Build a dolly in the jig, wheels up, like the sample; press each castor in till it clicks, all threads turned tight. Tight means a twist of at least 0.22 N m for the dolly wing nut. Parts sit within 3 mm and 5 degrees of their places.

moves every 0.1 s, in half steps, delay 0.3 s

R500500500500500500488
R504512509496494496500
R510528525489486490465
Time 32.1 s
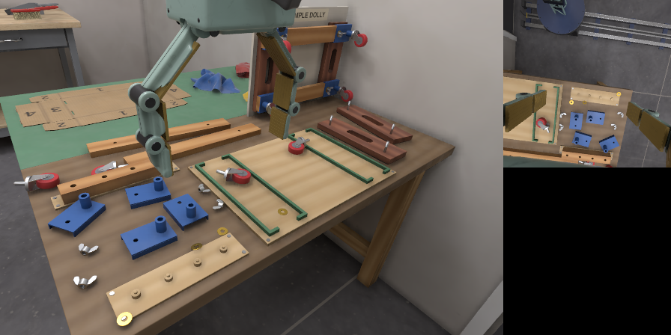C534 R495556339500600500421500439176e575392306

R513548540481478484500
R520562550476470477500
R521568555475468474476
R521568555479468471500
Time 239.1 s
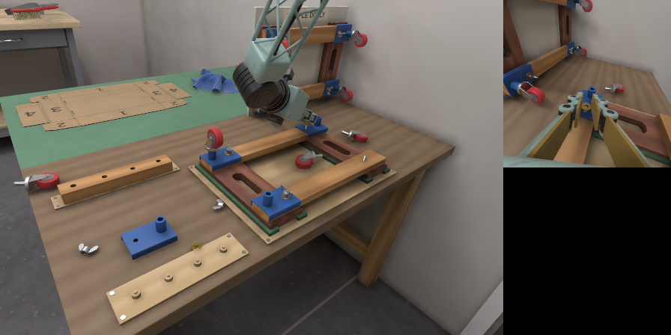C534 R552602479554551567578500437021e544462367

R500510500
R500510500
R500508500
hold
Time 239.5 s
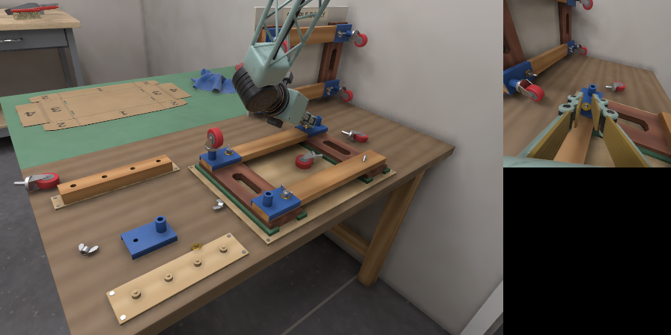C534 R552605479554551567577500437021e544464368

hold
hold
hold
R500500500500500500515
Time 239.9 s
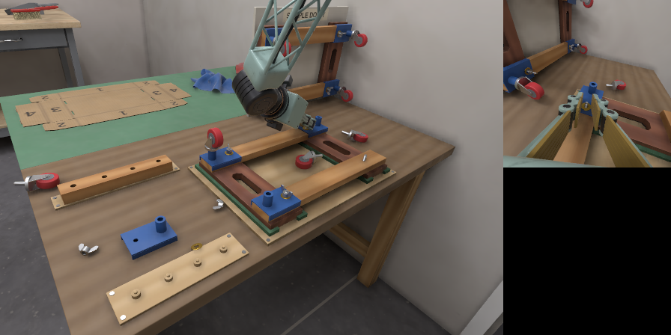C534 R551606479554551567578500437021e544465368

hold
hold
hold
hold
hold
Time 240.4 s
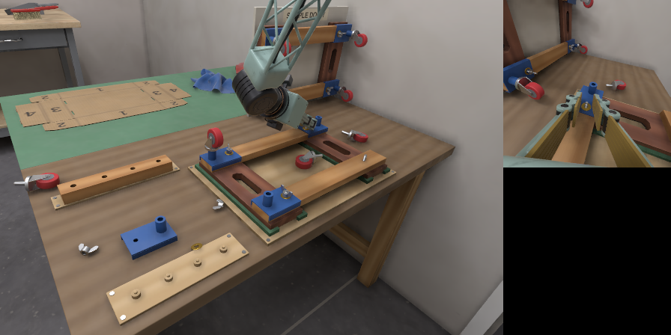C534 R551606479554551567578500437035e544465368

R500476500
R496454494499500502500
R478448464493502505500
R457460434487504509500
R444474411482506513500
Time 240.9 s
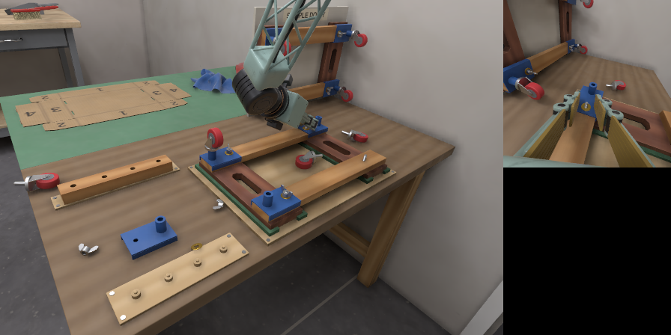C534 R551603479554550567578500437037e544461367

R437490403480508517500
R434500400478508516500
R432502399478508516503
R430502398478508518500
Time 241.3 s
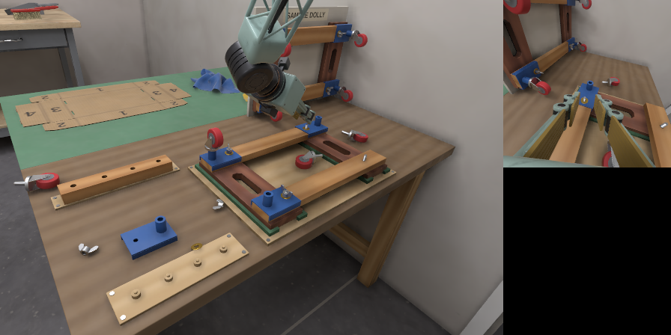C534 R544595466551559562577501436037e542450359

R430502400478508518500
R429502401478508518500
R429502401477508520500
R426502402477508520500
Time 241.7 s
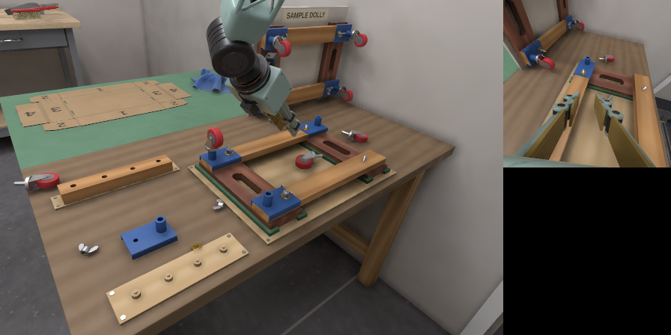C534 R529595445546572552574501433040e538440348

R425502404477508520500
R422502405477508520500
R422502405478508521500
R421502409478506521500
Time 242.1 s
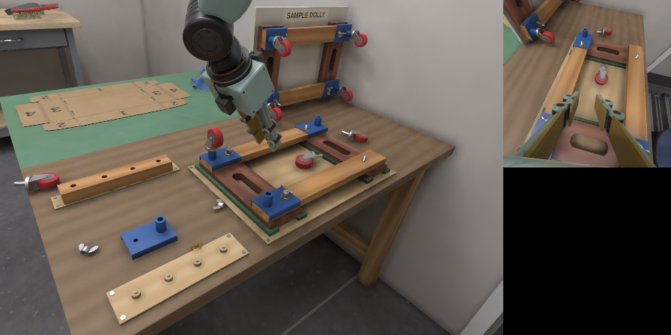C534 R511595421537585538570501429040e534431336

R418502409478506521503
R417502411478508522500
R414502412478506522500
R413502414479506523500
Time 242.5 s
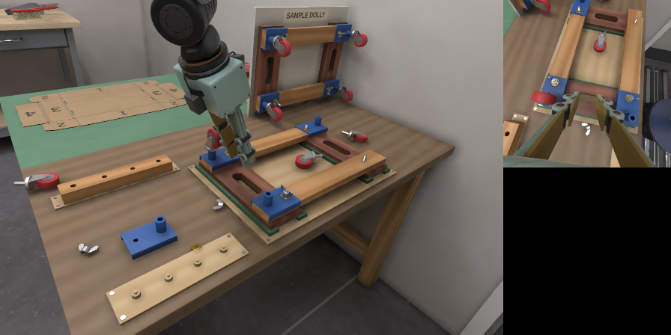C534 R494595400526593525567501426040e531427328

R413502414479506523500
R416504418480506521500
R421508425481506520500
R442518442485504517500
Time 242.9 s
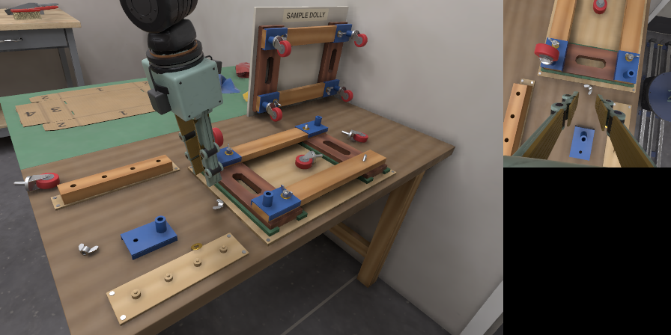C534 R479596384515598514564501423043e529425324

R463522463489502512500
R484516483
hold
R500500500
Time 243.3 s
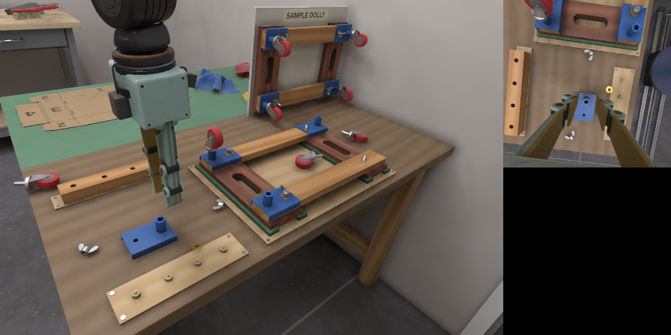C534 R463597368503600503561501421043e525426319

hold
hold
hold
R498524499
